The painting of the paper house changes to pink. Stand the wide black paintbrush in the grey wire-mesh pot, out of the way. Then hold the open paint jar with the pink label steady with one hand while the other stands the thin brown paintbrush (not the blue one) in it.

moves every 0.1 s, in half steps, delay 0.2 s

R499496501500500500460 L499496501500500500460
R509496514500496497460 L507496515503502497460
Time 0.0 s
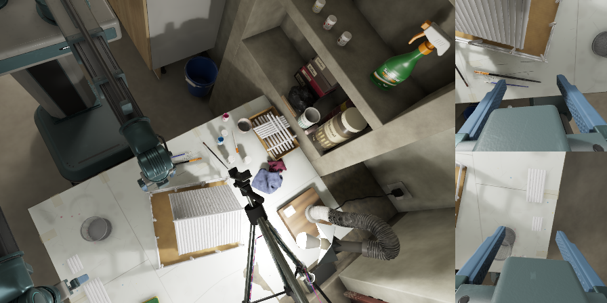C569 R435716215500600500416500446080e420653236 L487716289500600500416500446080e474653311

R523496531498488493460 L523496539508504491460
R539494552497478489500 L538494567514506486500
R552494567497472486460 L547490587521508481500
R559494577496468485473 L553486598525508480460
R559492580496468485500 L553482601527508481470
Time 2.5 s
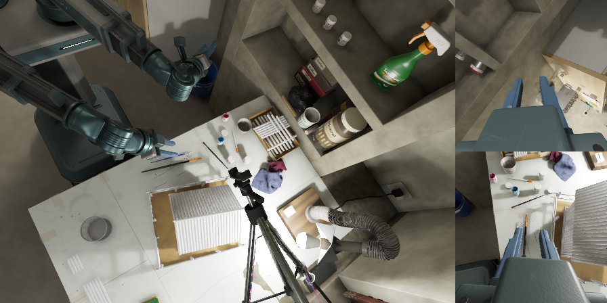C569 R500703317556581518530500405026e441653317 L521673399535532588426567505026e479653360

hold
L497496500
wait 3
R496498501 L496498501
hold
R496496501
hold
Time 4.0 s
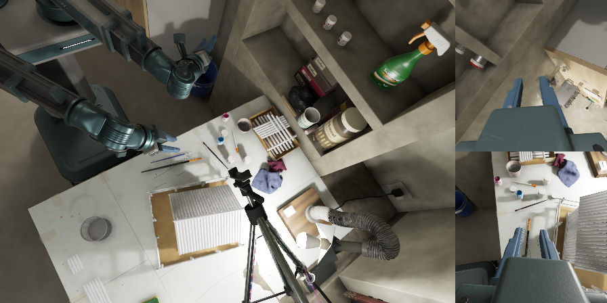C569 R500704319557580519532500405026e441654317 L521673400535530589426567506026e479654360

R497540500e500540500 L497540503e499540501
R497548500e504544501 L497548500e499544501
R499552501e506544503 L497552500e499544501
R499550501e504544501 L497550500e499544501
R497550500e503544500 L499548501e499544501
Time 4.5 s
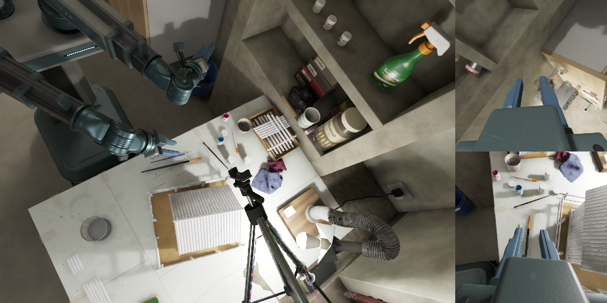C569 R500714319556580519532500405026e442665318 L521684400535531589426567505026e479665360

R497550500e503544500 L499548501e499544501
R497550500e500544500 L499546501e499544501
R497548503e500544500 L497546500e499544501
R499548501e500544500 L497546500e497544500
R499548501e500544500 L496544501e499544501
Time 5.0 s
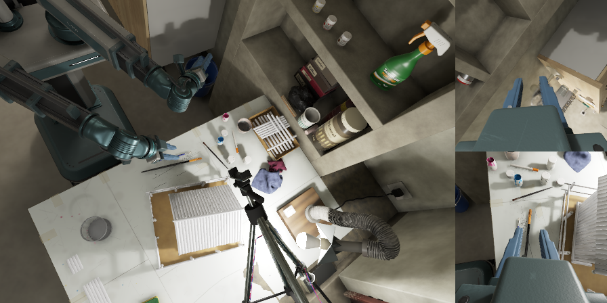C569 R500727319556581519532500405026e442678318 L521696400534532588426567505026e479678360

R497546500e499544499 L497544503e499544501
R497550500e500544500 L499548501e499544501
R497550500e501544499 L497548500e500544500
R499546501e500544500 L497544500e499544499
R499546501e500544500 L497544500e499544501
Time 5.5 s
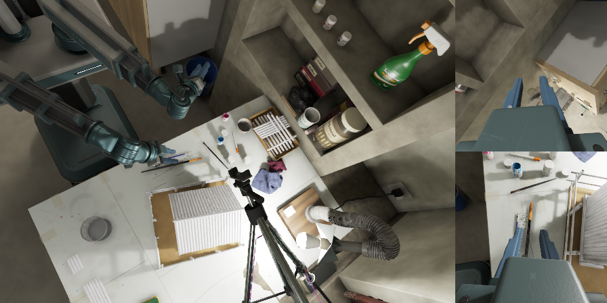C569 R500739319556581519532500405026e442688318 L521708400535532588426567505026e479688361

R497548500e500544500 L499546501e500544500
R497550500e501544499 L499548501e499544501
R497548500e500544500 L499546501e499544501
R499546501e500544500 L497544500e499544501
R499544501e500544500 L497542500e497544500
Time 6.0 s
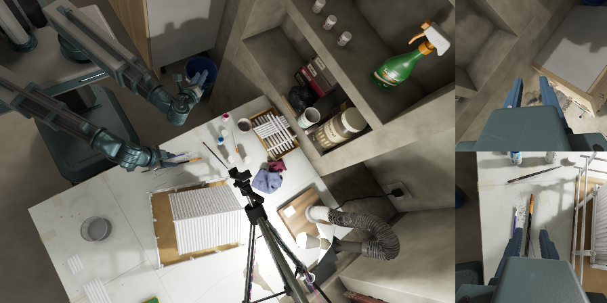C569 R500752319556581519532500405026e442703318 L521721400535532588426567505026e479703360

R499540501501500496500e496544499 L497538500e499544499
R497530500e494538497 L499530501e499538499
R497518500e499524499 L499518501e500524500
R499506501e500510500 L499506501e499510501
hold
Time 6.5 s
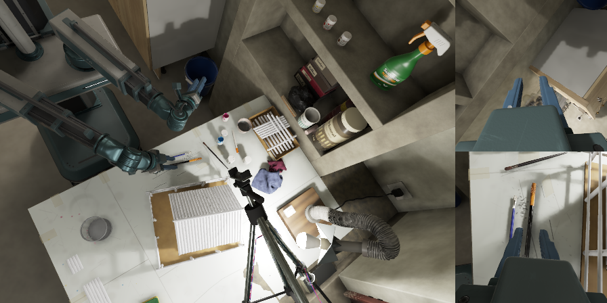C569 R500763319557580519532500405026e441713317 L521732400535530589426567506026e479713360

hold
R519506510499500507500
R538516518495502514500
R536522515493502518500
R516520510495502520500
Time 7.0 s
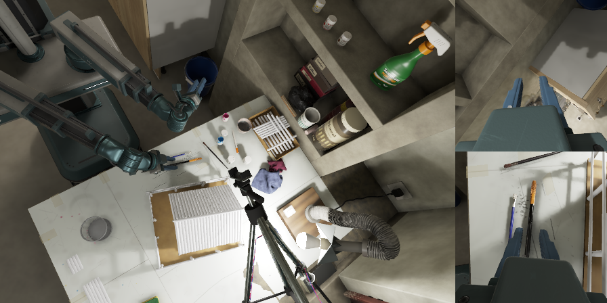C569 R503765320554582519532500405026e447713320 L521732400535530589426567506026e479713360

R504516504495502517500
R499510501496502513500
R497504500
R497500500499500501500
hold
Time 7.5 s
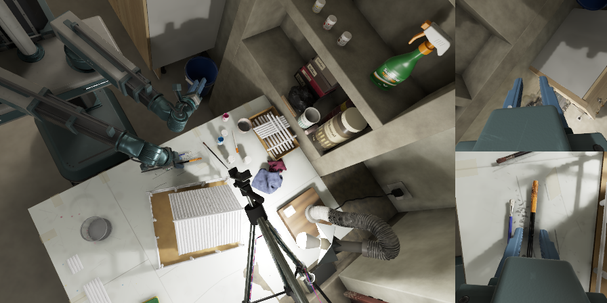C569 R506770322542590513530500405026e456713322 L521732400535530589426567506026e479713360

hold
R499498501500500500474
hold
hold
hold
hold
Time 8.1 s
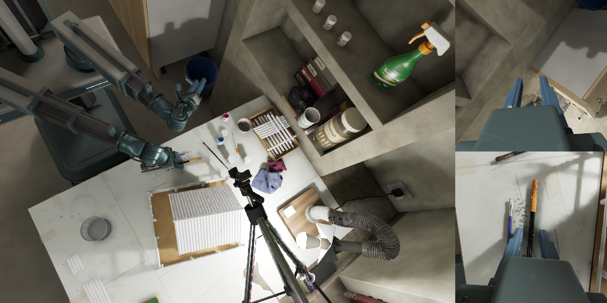C569 R506770322542590513530500405020e456713322 L521732400535530589426567506026e479713360

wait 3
R500494500 L497492500
R500480500e503482500 L497480500e497482500
R499462501e501466499 L497462500e500466500
R497450503e499456499 L499450501e500456500
R499450501e500454500 L499450501e500454500
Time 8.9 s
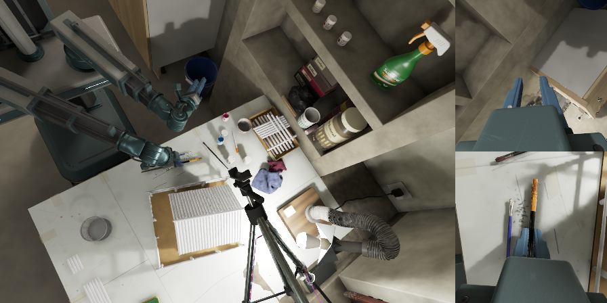C569 R506767322542590513530500405008e456710322 L521730400535530589426567506026e479710360

R499460501e501462499 L499460501e499462501
R497476500e501478499 L497476500e499478501
hold
hold
R495490479503500491500
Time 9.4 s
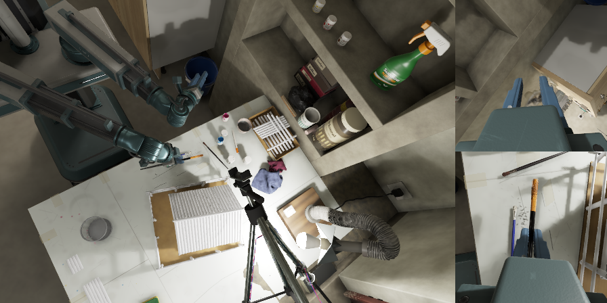C569 R506758322542590513530500405008e456702322 L521721400535530589426567506026e479702360

R489476454505502480500
R479464435511506472500
R468454430515508467500
R458448431518508467500
R451444439521508467500
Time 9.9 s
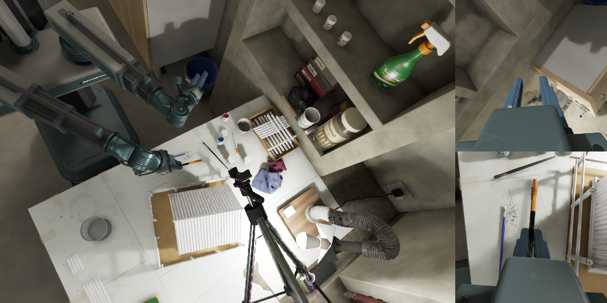C569 R504753311555582517527501404008e444702310 L521721400535530589426567506026e479702360

R445440444521508467500
R443436450521506467500
R440432453521506467500
R438428454521506467500
R436424454521504467500
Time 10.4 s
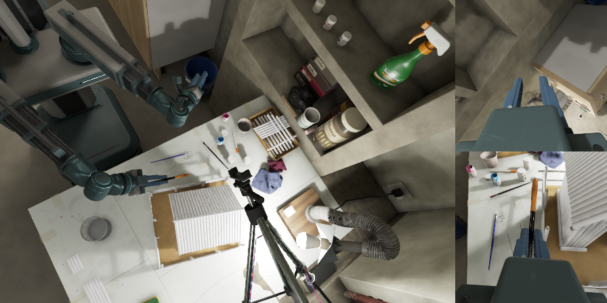C569 R490738295578557526523513403008e419702294 L521721400535530589426567506026e479702360

R434420453519502466500
R431418450515502464500
R431418450512502464500
R430420449509500464500
R428420447505500463500
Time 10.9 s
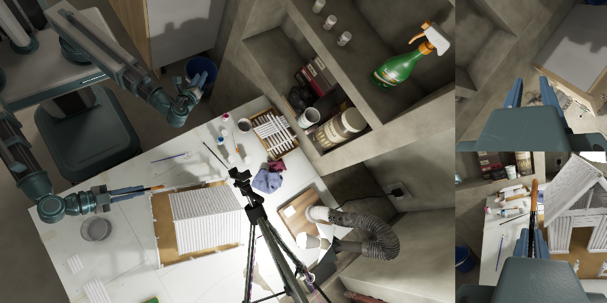C569 R472718282592526530525521406008e397702282 L521721400535530589426567506026e479702360

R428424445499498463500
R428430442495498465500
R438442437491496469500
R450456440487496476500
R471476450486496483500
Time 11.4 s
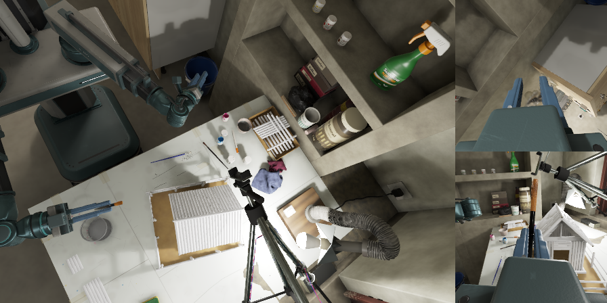C569 R453699266595495532532513406008e382702267 L521721400535530589426567506026e479702360

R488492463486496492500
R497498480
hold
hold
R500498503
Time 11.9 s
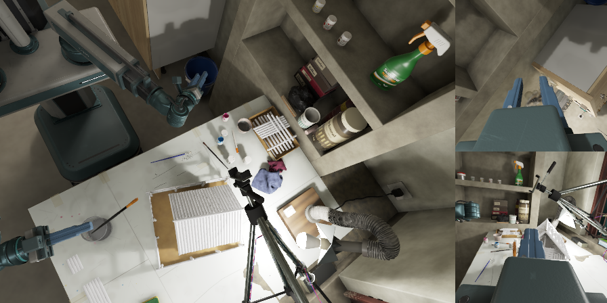C569 R448695255593489535536500407000e380702256 L521721400535530589426567506026e479702360

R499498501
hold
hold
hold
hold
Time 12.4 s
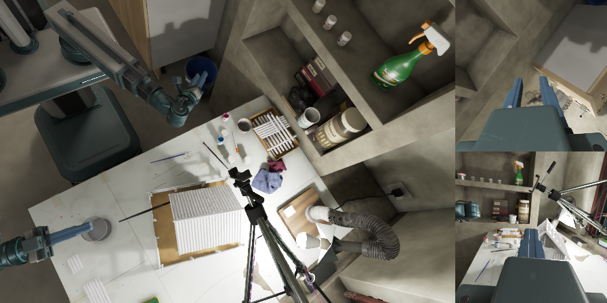C569 R448695255593489535536500407000e380702256 L521721400535530589426567506026e479702360

hold
R520516505496498507524
R541540509492496517500
R558560512486496526500
R565574513484496531500
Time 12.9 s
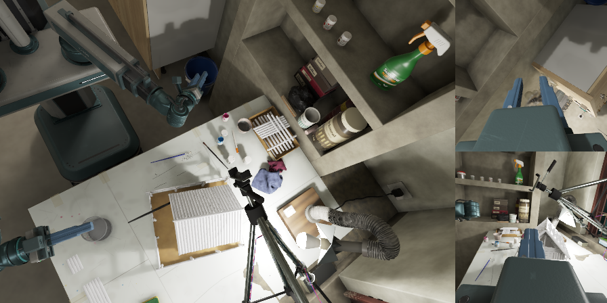C569 R450697256593492536536500407000e381702256 L521721400535530589426567506026e479702360

R567580512482498533500
R564580512481500534500
R558578517479502533500
R551576525478504531500
R543572536474504530500
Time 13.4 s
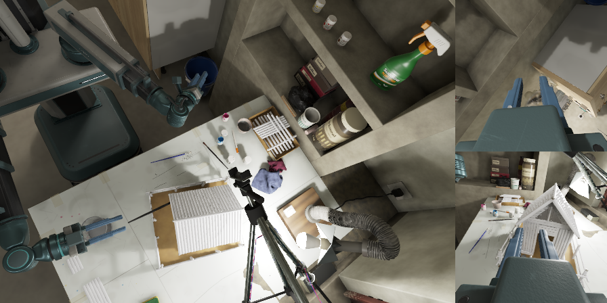C569 R469718259589526537539496408024e401702258 L521721400535530589426567506026e479702360

R536568546472504529500
R531564549474500527500
R525560543474494527500
R523556531474492527500
R522552521474490527500
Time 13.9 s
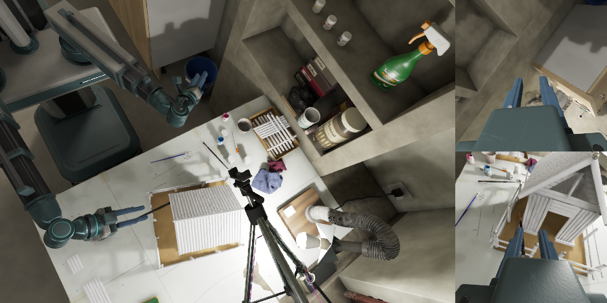C569 R480737270579556526541484410024e415702274 L521721400535530589426567506026e479702360

R519544512476490524500
R514536505479490522500
R510524501485492516500
R507514501490494510500
R501506501494496506500
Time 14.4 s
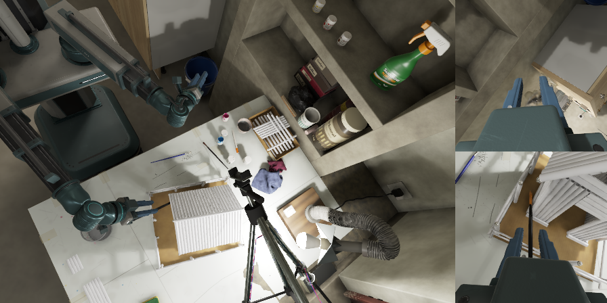C569 R485750274562577517553475419024e428702280 L521721400535530589426567506026e479702360

hold
hold
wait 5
R506506503496502504500
R514514503492504511500
R520522505489506517500
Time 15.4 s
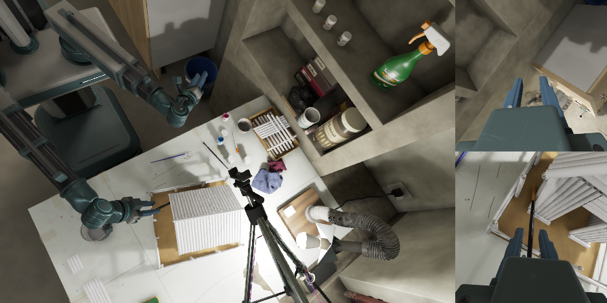C569 R486752274558580516556475421024e431702281 L521721400535530589426567506026e479702360

R518524504486508520500
R513520504486508520500
R507516501488506519500
R501512501490504516500
R500506503492504511500
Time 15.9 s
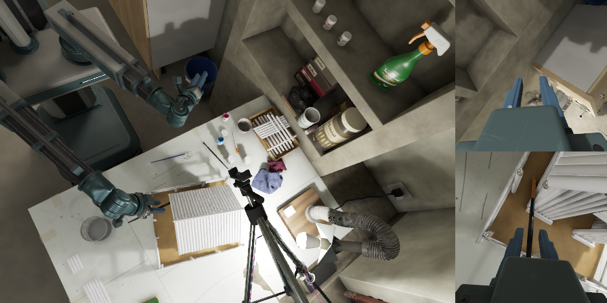C569 R490758274545589503555475420024e443702288 L521721400535530589426567506026e479702360

R497504500494504509500
R499502501496502507500
R499500501
R499498501499502501500
hold
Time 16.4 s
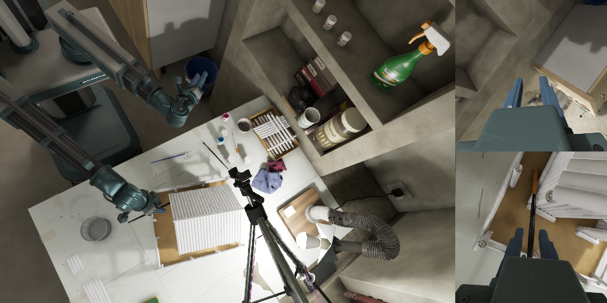C569 R491760275536593496555475420024e447702291 L521721400535530589426567506026e479702360

hold
R497496500500498500476
hold
R497496500500500500500
R499496501
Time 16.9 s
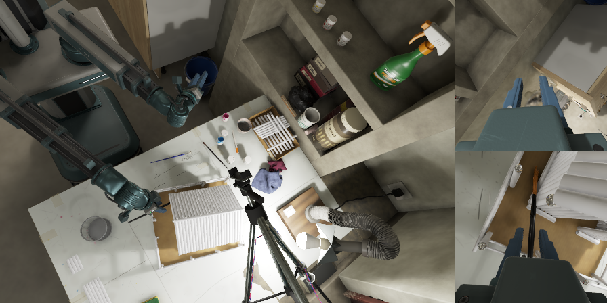C569 R491760274536593496555475420024e447702291 L521721400535530589426567506026e479702360

hold
hold
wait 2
R499492501 L499492501
R499478501e500482500 L499480501e500482500
R497462500e499466501 L497462500e500466500
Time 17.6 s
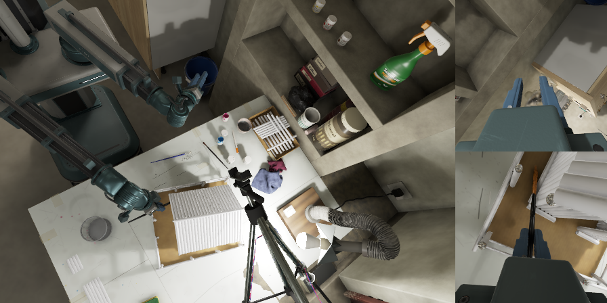C569 R491760275536593496555475420009e447702291 L521721400535530589426567506026e479702360

R497450500e496458501 L497450500e499458499
R497448500e496456501 L499448501e500456500
R499454501e499458501 L497454503e500458500
R499468501e501472501 L497470503e499472501
hold
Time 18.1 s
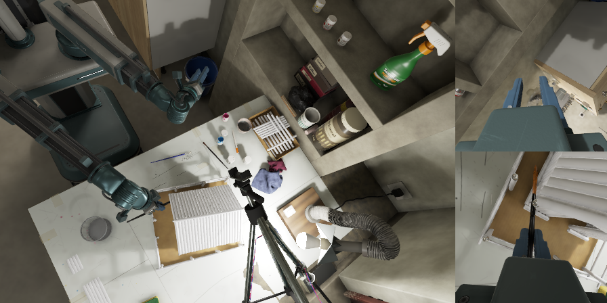C569 R491750274536593496555475420009e447690291 L521711400535530589426567506026e479690360

hold
L497498500
hold
hold
R487490510506500491500 L499492504501500499500
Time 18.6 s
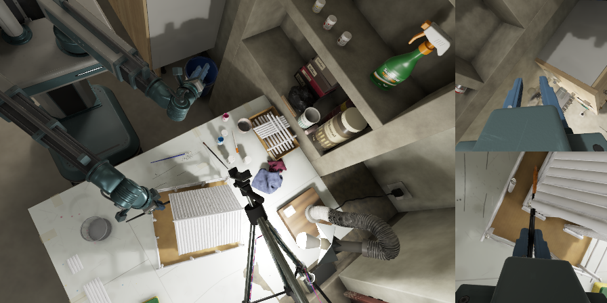C569 R491748274536593496555475420009e447689291 L521708400535530589426567506026e479689360

R476484522512500484500 L500488508504500499500
R466474526517500477500 L499484513504498499500
R462468525518500473500 L502482516507498498500
R461460518519502469500 L502480516508498497500
R461454512519504469500 L500478517508498497500
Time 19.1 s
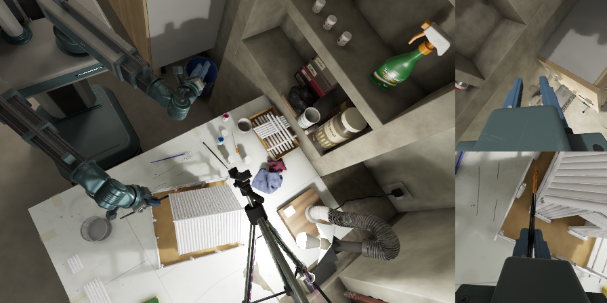C569 R485744279550586506551476417009e433689291 L521706402534526590427568508026e480689361

R463452503516504469500 L500478517508498497500
R467448496516506469500 L500478517508498497500
R470444491516508469500 L500478517508496497500
R471440486516510469500 L499478516508496497500
R473438482515510467500 L500480514507498498500
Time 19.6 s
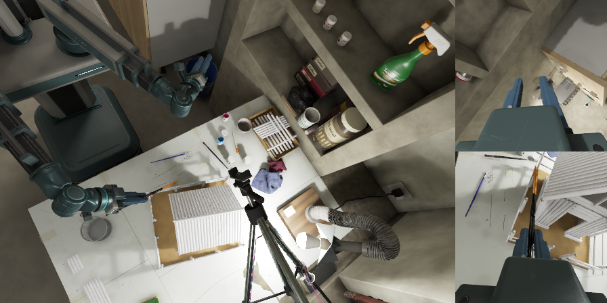C569 R475731279573566516540477411009e412689287 L522701406532518593428569512026e481689363

R474436478514510469500 L500480514507498498500
R474434475515510470500 L499480513507498498500
R474432472516510469500 L499480513507498498500
R473430471516510469500 L499482513507498498500
R470428471515510467500 L500482511507498498500
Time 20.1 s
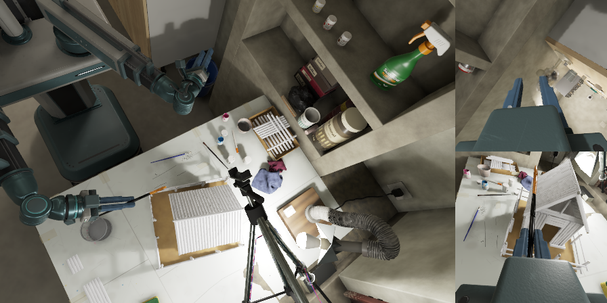C569 R469715273590540516525482405009e397689283 L522696410531511595429569515026e482689365

R467426468515510467500 L499484510507498498500
R464426465516512469500 L499484510504498499500
R458426462516510469500 L499486510504498499500
R456426463514510469500 L497486509504498499500
R457432464512510470500 L499486507504498499500
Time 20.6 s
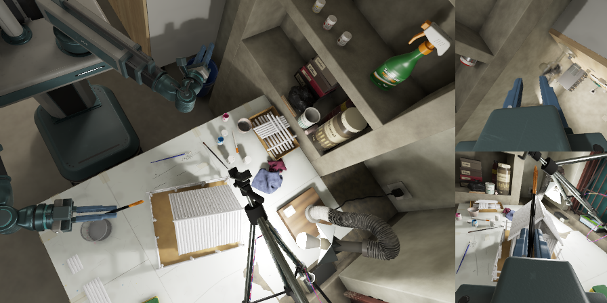C569 R459696263599511510511491401009e385689279 L523693412529505596430569518026e483689367

R458438468512508473500 L499488507504498499500
R466452475510506479500 L499490507503498500500
R474466483505504486500 L499492504503498500500
R486480492503502491500
L499496501
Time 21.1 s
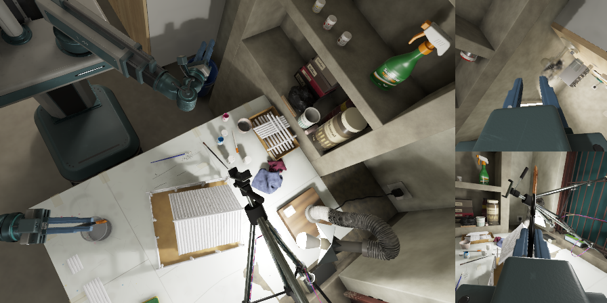C569 R450683255599489504504499400009e377689276 L523690414527501596430569519026e484689367

hold
R499498501
hold
R499504501 L499504501
R499512501e501514501 L499512501e499514501
R499522501e501524501 L499522501e499524501
R499532501e500534500 L499532501e499534501
